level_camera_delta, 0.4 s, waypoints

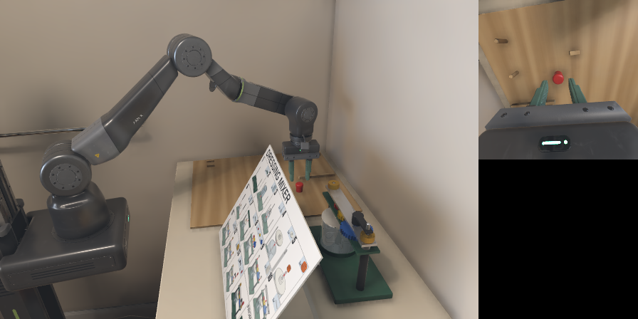R 170 570 1003, 0 100 0, -100 0 -6, 41. Base. Camera 632, -2 44 90, 100 5 0

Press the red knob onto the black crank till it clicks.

R500502498 B500500500
